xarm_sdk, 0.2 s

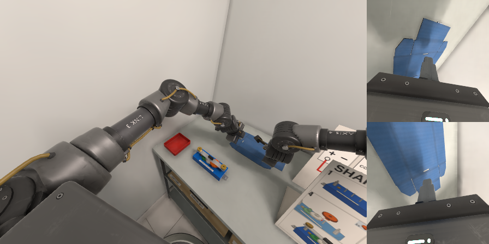R 637 -228 897, 58 -24 -78, 73 -29 62, 0. L 702 -73 900, 50 -43 -75, 78 -15 60, 0. Base. Camera 127 35 1435, 69 31 -65, 40 -91 0
right.set_servo_cartesian([637.2, -227.9, 896.7, 141.5, 0.2, 67.9])
right.set_gripper_position(0)
left.set_servo_cartesian([702.3, -73.2, 899.6, 141.3, 15.1, 67.4])
left.set_gripper_position(0)
base.move(0.0, 0.0, 0.0)

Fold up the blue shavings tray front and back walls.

right.set_servo_cartesian([638.8, -228.6, 870.4, 141.8, 0.3, 68.0])
left.set_servo_cartesian([702.7, -73.3, 872.4, 142.0, 15.1, 67.4])
base.move(0.1, 0.0, 0.0)
